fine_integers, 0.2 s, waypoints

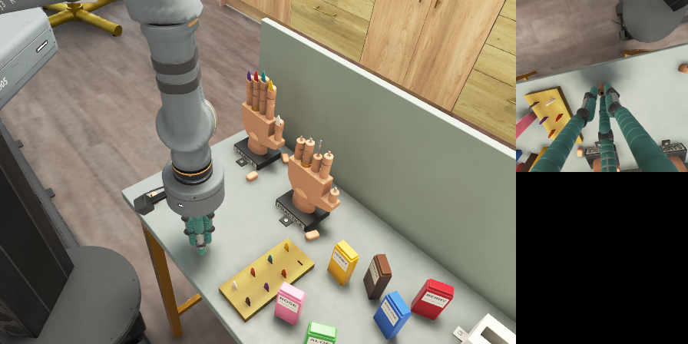R 490 -99 35, 0 0 -100, -97 23 0, 16. Base. Camera 625 -529 682, -5 70 -71, 99 11 4
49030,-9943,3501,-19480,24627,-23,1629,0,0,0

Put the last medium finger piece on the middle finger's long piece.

49229,-9841,5101,-19491,24612,-31,1102,1,0,-2
